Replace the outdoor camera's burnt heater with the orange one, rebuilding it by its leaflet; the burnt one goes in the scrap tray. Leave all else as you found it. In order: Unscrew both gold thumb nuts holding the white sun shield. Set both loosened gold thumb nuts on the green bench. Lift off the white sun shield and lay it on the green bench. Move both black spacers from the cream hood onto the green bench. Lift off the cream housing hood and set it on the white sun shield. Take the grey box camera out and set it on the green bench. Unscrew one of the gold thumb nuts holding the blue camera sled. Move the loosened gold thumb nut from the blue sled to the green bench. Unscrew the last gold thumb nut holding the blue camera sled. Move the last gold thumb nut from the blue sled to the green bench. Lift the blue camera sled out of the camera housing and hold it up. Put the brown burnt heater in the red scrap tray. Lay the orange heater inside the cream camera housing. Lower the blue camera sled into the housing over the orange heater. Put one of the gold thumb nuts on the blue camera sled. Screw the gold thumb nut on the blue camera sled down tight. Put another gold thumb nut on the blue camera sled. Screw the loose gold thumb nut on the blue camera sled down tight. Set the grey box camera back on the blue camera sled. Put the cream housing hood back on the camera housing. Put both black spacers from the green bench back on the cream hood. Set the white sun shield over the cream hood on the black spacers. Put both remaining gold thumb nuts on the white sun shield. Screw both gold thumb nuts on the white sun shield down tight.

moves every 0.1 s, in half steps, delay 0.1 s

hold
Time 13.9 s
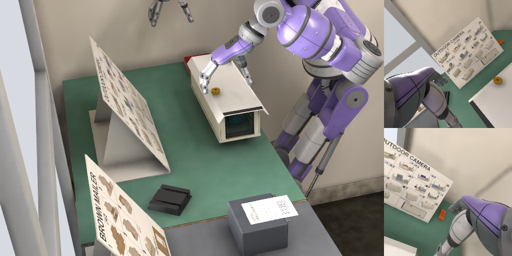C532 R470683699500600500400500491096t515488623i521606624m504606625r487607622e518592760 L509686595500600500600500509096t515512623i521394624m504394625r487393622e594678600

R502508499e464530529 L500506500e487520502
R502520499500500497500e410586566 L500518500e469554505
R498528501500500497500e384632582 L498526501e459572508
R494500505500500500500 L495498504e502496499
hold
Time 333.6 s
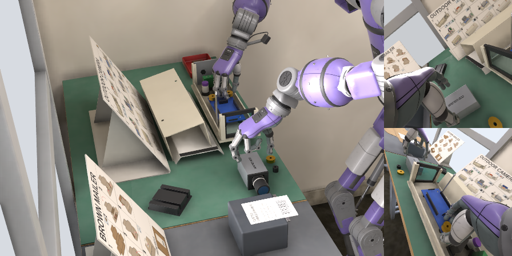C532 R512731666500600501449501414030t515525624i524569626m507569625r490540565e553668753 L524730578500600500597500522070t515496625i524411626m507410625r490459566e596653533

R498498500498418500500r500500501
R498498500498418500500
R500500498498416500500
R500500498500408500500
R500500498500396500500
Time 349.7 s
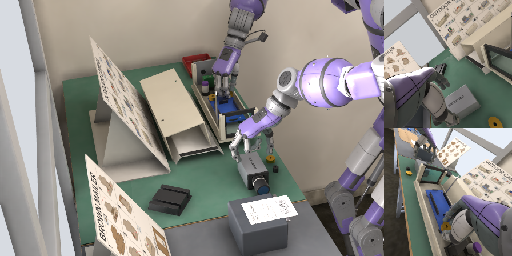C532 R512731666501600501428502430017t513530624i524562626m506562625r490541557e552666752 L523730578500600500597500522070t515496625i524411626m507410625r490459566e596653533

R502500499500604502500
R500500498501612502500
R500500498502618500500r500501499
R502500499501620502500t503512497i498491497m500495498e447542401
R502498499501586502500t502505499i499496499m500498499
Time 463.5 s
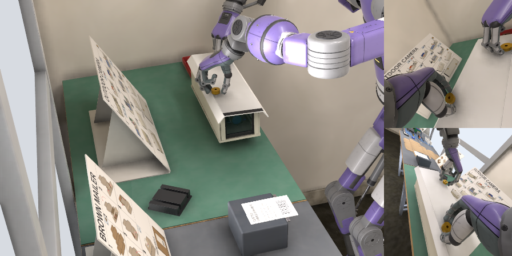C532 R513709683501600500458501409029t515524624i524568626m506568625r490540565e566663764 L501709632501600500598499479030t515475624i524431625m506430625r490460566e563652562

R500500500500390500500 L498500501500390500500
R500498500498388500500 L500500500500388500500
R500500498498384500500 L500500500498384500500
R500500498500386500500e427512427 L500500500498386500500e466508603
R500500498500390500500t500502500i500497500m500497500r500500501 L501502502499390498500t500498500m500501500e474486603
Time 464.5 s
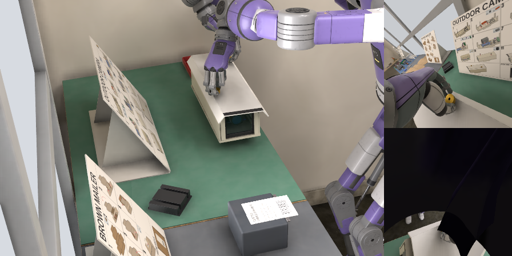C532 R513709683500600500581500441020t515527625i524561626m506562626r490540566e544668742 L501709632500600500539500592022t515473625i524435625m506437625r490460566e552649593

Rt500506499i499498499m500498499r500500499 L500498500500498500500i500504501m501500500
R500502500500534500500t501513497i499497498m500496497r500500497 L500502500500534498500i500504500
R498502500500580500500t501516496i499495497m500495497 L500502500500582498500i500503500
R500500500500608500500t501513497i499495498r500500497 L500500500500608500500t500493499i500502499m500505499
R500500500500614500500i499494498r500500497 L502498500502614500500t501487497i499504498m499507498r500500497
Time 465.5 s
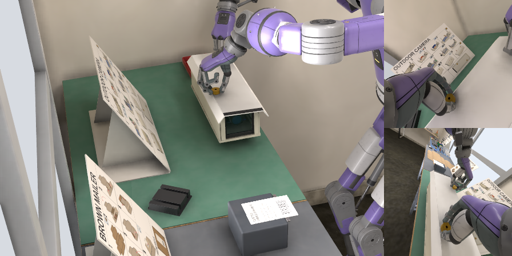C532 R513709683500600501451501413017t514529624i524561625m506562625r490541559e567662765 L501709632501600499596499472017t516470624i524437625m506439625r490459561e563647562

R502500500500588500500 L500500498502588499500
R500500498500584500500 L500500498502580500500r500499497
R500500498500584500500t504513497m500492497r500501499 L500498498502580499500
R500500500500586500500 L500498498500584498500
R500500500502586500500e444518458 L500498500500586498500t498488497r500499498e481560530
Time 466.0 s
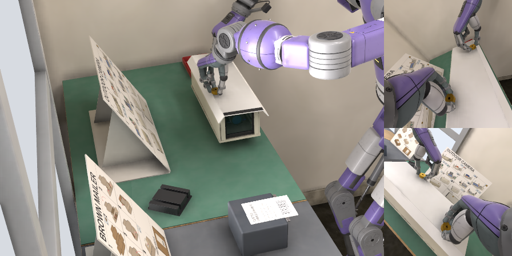C532 R513709683500600499404500471017t514530624i524561626m506563625r490542556e563665762 L501709632500600499550499414017t516470624i524437625m506439626r490459557e565655560

R502500499502596500500 L500500498500596498500
R500500498502606499500t503511497m500493498r500501500 L500500498502606499500t498490497i499508498m500507497
R500500498502578499500t501505499i499497499m500497499 L500498498502578499500t499496499i500503499m500503499r500500501
Rt500499500i500501500m500500499r500499500 Lt501500500i500499500m500499500r500501501
R502500499502504500500m500501500r500499500 Lt500501500
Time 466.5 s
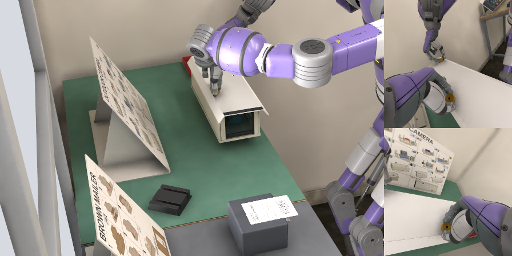C532 R512709683500600499407500536019t513529624i524562626m505564626r490543556e549670748 L501709632500600500486500401019t516471624i524436626m506438626r490458557e558663572

R502500500502494500500t501498500i500502500m500501500 L502500499498494500500t500502500i499499500m500498500
R500500500502460499500t500498500i500502500m500501500 L500500498498460500500t500503500i499498500m500498500
R500502500500420498500t500495500i500505500m500504500r500500501 L500500498498418500500t500504500i500496500m500495500r500500501
R502500500500402500500t501496500i500506500m500504499r500499505 L502500499500400500500t499502500i500496499m500494499r500501504e540474427
R503498503500406500500t501498500i500504500 L503498503502406500500t499501500i500497499m500496499r500501506
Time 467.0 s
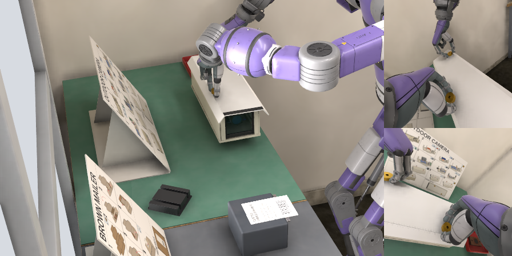C532 R513709683501600501400501491028t514525624i524568626m505568626r490542558e558667758 L501709632500600498532498405028t516475624i524432625m506432626r490459558e563660562

R500498502498412500500m501501500r500499506 L501498502502412500500i500499500r500501506
R498500501498412500500r500499505 L500502502502414500500r500500505
R498500501498412500500r500499504 L500502500502412500500e503504495
R498500500498410500500r500500503 L500500500502410500500e494526509
R498500500498408500500 L498500500500406500500r500500501
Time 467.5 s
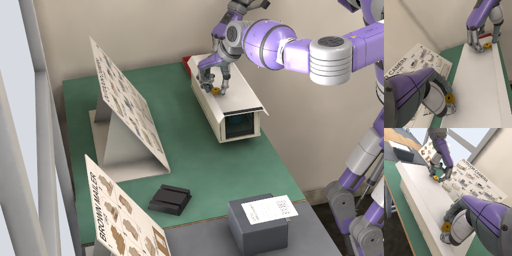C532 R513709683501600501436501423030t514524624i524569626m506569626r490540565e567663765 L502710632501600500589499455030t515475624i524431625m506431625r490460565e565657558

R498498500498404501500e477502484 L498496501500402500500
R500500502500396500500 L498500501500394500500
R500500500500390500500 L500500500500390500500e459498579
R500500498500384500500 L500502500498386500500e456494592
R500498500498384500500 L498500500498384500500e460494602
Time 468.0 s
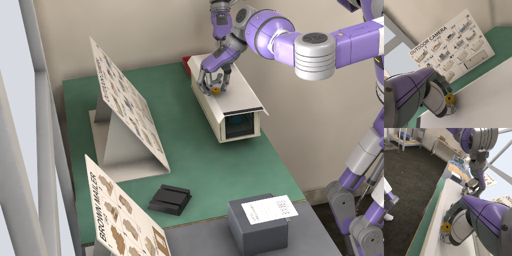C532 R513709683500600500532500405030t514524624i524569626m506569626r490540566e556666756 L501709632500600501585500553030t515475624i524431625m506431625r490460566e557657574

R500500500500384500500 L500502500496384499500e467478607
R500500500500396500500t501504500i500494500m500495500 L502498500498396500500t500496500i500504500m500503500e477460599
R500502498502434500500t501505500i500493500m500494500 L502498500498434500500t500495500i500505500m500504500e489462565
R500500500502476500500i500493499m500494499 L502498500498474500500i500505500m500504500
R502500500502492500500t500499500i500493500m500494500 L502500499498492500500t500501500i500505500m500504500e499486512
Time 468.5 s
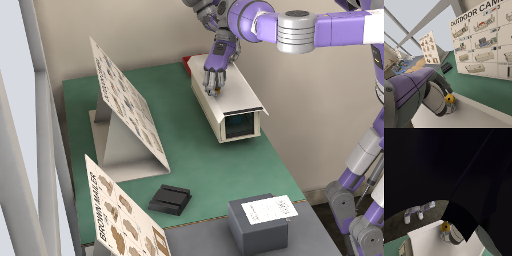C532 R513709683500600499580499440021t515527625i524563626m506563625r490540566e544668743 L501709632500600500540500592023t515473625i524436625m506435625r490460566e552651593

R502500500502496500500i500496500m500495500 L500500498500496500500i500505500m500504500e499486506
R500500500502496500500i499500500m500495500 L498500500500496500500i500506500m500504500e498492508
R500500500500510500500t501507499i499497499m500499499 L500500500500510498500i500501500m500504501e502494492
R498500501500552500500t501513497i499494498m500498498r500500498 L500500502500552498500m500504500
R500502502500594500500i499493498m499497498r500500497 L500502500500594498500t500495499i499504499m500501499
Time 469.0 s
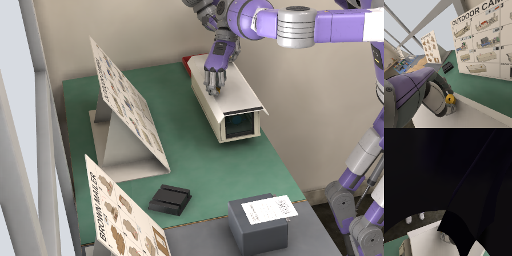C532 R512709683500600500565500424018t514528624i524561626m507561625r490540565e546668745 L501709632501600499559500581021t515475625i524438626m506439626r490460566e552648590

R501500502500616500500t502512497m499495497e572484580 L502500500500614500500t500490498i499507498m500502498r500500498
R502500500500616500500t503512497i498492497m499494497r500500497 L501498502502616500500t501485496i498509497m500504497r500500497
R502500500500620500500t504514496i498492497m500494497r500500497 L502498500502618500500t501486496i498511496m500506497
R502500500500616500500 L502498500502614500500r500500497
R502500500498606501500r500500497 L502498500502606500500t500488497r500500497e536506432
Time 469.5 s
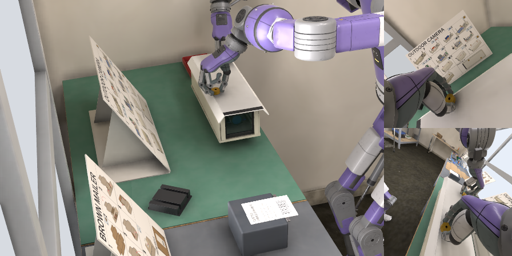C532 R512709683501600501479502402017t513529624i524561626m506561625r490541561e563664762 L501709632500600499600500501017t516471624i524439626m506440624r490460563e561647566

R504500501498602501500t504513497i499491497 L502498500500602498500
R504500501500592502500r500501497 L502498499500590498500r500500497
R504500499500586500500 L502498499502584499500
R504500499500582500500 L500498498502580499500m500506498r500499497
R502500499500584500500m500493497r500501498e466508478 L500498498502582499500
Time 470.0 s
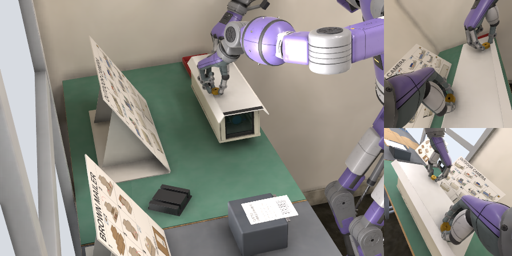C532 R512709684501600500414501449017t513529624i524561626m506561625r490541557e566663764 L501709632500600499569499428017t516471624i524438626m506439625r490459558e565651559

R502500499500586502500 L500498498500584498500e485554521
R503500497500590502500 L500498498500590498500r500499499e476564540
R503500497500602500500t506513497r500501500 L500498498500600498500
R503500497502598500500 L502498499502596499500
R502498499502562500500 L502498499502562499500t499489497r499499499
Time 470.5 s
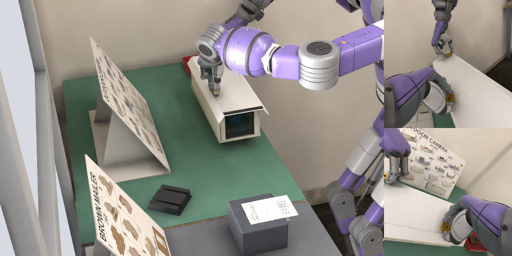C532 R512709683500600499404500527017t514529624i524560625m507563625r490543556e551669751 L501709632499600500495500400017t516471624i524438626m506439625r490458557e559663570

R504498499502524500500m499490497 L502498499500524498500
R504498501
hold
R502500500500500500500i498493498m499488495
hold
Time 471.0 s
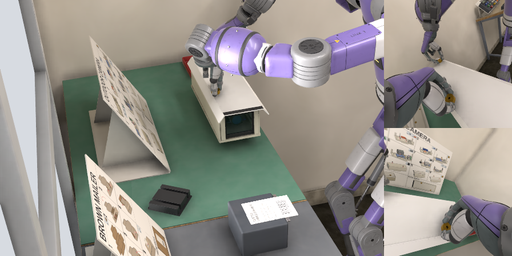C532 R512709683500600499407500537017t515530624i524559625m507563626r490543556e549670748 L501709632500600500484500401017t515471624i524438626m506439625r489457556e558663573

hold
hold
R500500500500500500500
hold
hold
hold
R500500500500500500500
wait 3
Ri499495498m499490496 Lt501489497m500505498
R504500501t502506498i500498499m500495498 L501498496500498498500t500495499i499505499m500503499
R504500501502500499500t500499500i500501500m501500500 L501498496500496498500t500501500i500499500m500499500
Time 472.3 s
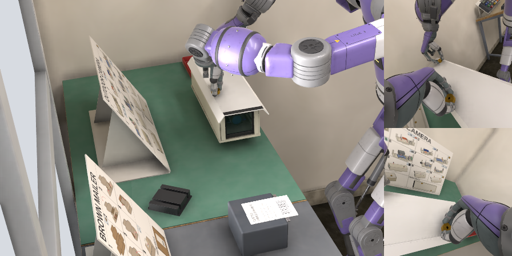C532 R512709683500600499407500536017t515529624i524559625m506563625r490543556e549670749 L501709632500600500484500401017t515471624i524438626m506439625r489457556e558663573

R504500501502498499500m500501500 L501498496499494498500
R504500501500490498500t500498500i499501500m500501500 L500500498498486500500t500502500i500499500m500499500
R504502501500452500500t500498500i500502500m499501500 L500500498498450500500t500503500i500499500m500499500
R502502500500414500500t500496500i500503500m500503500 L500500498500412500500t500504500i499498499m500497499
R502500500500398500500i500508499m500505499r500498504 L502498499500398500500i499494499m500494499r500502504e539472429
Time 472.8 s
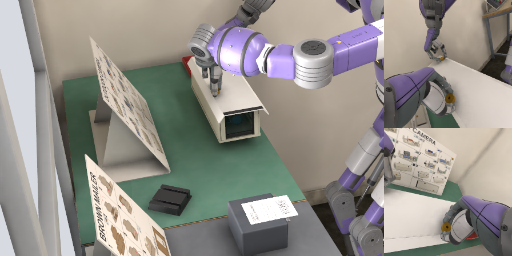C532 R513710683501600500400500506024t514526624i524563626m506566626r490543556e555667755 L501709632500600499517499402024t515474624i525434626m506435625r489457556e562663565

R502498500498402500500t501498500m500504499r500497506 L504498501502402500500i499495499m500494500r501503506
R500498500498406500500i500504500m500502500r500497507 L501500502502408500500i499497499m500497500r501503507
R500500500498410501500r500499506 L501502502502412499500i499500500r500501506
R498498500498412501500 L500500500502412500500i500501500m500501500r500500504
R498498500498410500500 L498500500500410500500
